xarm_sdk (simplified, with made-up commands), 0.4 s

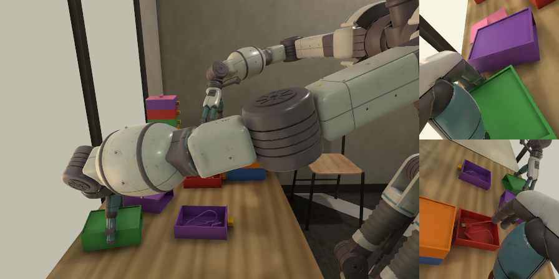R 604 -350 192, -2 0 -100, 34 94 0, 119, tips 22 -20 148, 30 136 150, 6 136 151. L 897 127 40, 1 0 -100, -22 98 0, 119, tips 21 23 147, 30 -129 154, 6 -118 154. Base. Camera 591 817 509, 3 -95 -31, -100 -2 -3
right.set_servo_cartesian([604.4, -350.4, 192.4, -179.7, -1.1, 159.9])
right.set_gripper_position(850)
right.move_thumb(21.6, -19.8, 148.4)
right.move_index(29.9, 135.7, 150.0)
right.move_middle(6.0, 136.3, 150.7)
left.set_servo_cartesian([897.1, 127.2, 40.0, -179.8, 0.4, -167.5])
left.set_gripper_position(850)
left.move_thumb(21.3, 23.0, 147.1)
left.move_index(29.9, -129.3, 153.6)
left.move_middle(5.8, -118.1, 154.4)
base.move(0.0, 0.0, 0.0)

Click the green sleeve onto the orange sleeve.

right.set_servo_cartesian([604.3, -350.3, 192.4, -179.7, -1.1, 159.9])
right.move_thumb(21.6, -19.4, 148.4)
right.move_index(29.8, 135.7, 150.0)
right.move_middle(6.0, 136.4, 150.6)
left.set_servo_cartesian([897.1, 127.1, 42.0, -179.9, 0.5, -167.5])
left.set_gripper_position(766)
left.move_thumb(21.5, 8.1, 151.6)
left.move_index(29.9, -119.0, 156.5)
left.move_middle(5.8, -112.9, 154.5)
base.move(0.0, -0.1, 0.0)
